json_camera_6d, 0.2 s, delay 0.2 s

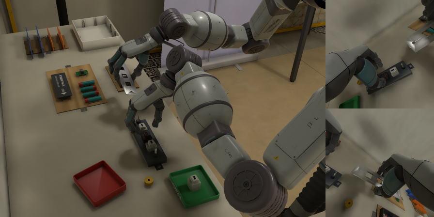R -136 -123 1345, -37 74 57, -87 -5 -50, 45, tips 22 25 153, 34 91 154, 9 91 154. L -55 54 1210, -1 80 60, 93 -21 30, 43, tips 22 -26 153, 34 -90 155, 9 -90 154. Camera 858, 1 -80 -60
{"right": {"position": [-0.136, -0.123, 1.345], "rotation": [0.339, 0.674, -0.657, -0.867, -0.047, -0.496], "gripper": 0.045, "thumb": [0.022, 0.025, 0.153], "index": [0.034, 0.091, 0.154], "middle": [0.009, 0.091, 0.154]}, "left": {"position": [-0.055, 0.054, 1.210], "rotation": [-0.369, -0.563, 0.739, 0.929, -0.214, 0.301], "gripper": 0.043, "thumb": [0.022, -0.026, 0.153], "index": [0.034, -0.090, 0.155], "middle": [0.009, -0.090, 0.154]}}

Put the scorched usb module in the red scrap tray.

{"right": {"position": [-0.136, -0.123, 1.345], "rotation": [0.339, 0.674, -0.657, -0.867, -0.047, -0.496], "gripper": 0.031, "thumb": [0.023, 0.038, 0.151], "index": [0.033, 0.084, 0.153], "middle": [0.009, 0.085, 0.152]}, "left": {"position": [-0.056, 0.074, 1.224], "rotation": [-0.369, -0.563, 0.740, 0.929, -0.194, 0.315], "gripper": 0.043, "thumb": [0.022, -0.025, 0.153], "index": [0.034, -0.090, 0.155], "middle": [0.009, -0.090, 0.154]}}
